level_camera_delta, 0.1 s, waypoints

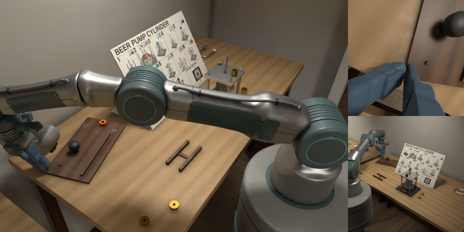R -389 669 612, 21 97 11, 94 -17 -31, 3. Base. Camera 695, 0 62 78, 100 0 0

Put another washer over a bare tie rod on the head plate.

R499489492497529506511 B500501500
